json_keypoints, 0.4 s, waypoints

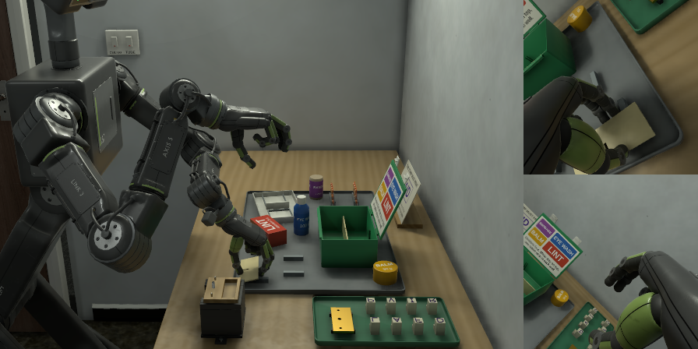R 481 -183 354, 39 13 -91, 86 29 41, 58, tips 15 10 124, 23 83 125, 6 84 125, -10 40 66, -22 39 59. L 434 -83 26, -1 -3 -100, -100 -1 1, 34, tips 15 -23 124, 24 -72 125, 6 -72 125, -10 -40 60, -21 -39 55. Base. Camera 517 -1423 778, -4 93 -35, 100 3 -2
{"right": {"points": [434.5, -198.5, 463.1, 447.0, -194.3, 337.7, 514.5, -171.3, 369.4], "thumb": [14.9, 10.2, 123.9], "index": [23.3, 82.7, 124.9], "middle": [6.3, 83.6, 125.1], "ring": [-9.8, 40.1, 65.7], "little": [-21.5, 39.4, 59.4]}, "left": {"points": [435.4, -79.2, 145.8, 407.2, -83.1, 26.1, 461.4, -82.3, 25.6], "thumb": [15.3, -22.8, 124.0], "index": [23.8, -72.1, 125.0], "middle": [6.4, -71.9, 124.7], "ring": [-9.8, -39.9, 60.4], "little": [-20.9, -39.2, 54.7]}, "base": [0.0, 0.0, 0.000]}

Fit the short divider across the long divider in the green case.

{"right": {"points": [434.9, -198.1, 463.4, 447.4, -194.0, 337.9, 514.9, -171.0, 369.6], "thumb": [15.0, 10.6, 123.9], "index": [23.3, 82.6, 125.0], "middle": [6.4, 83.2, 125.1], "ring": [-9.9, 40.0, 65.7], "little": [-20.8, 39.5, 58.5]}, "left": {"points": [435.0, -77.6, 161.0, 414.4, -83.0, 41.2, 454.7, -82.4, 41.0], "thumb": [16.3, -32.4, 121.8], "index": [23.5, -68.4, 124.4], "middle": [6.3, -67.9, 123.9], "ring": [-9.8, -40.5, 57.7], "little": [-20.8, -39.7, 52.6]}, "base": [-0.1, 0.0, -0.001]}
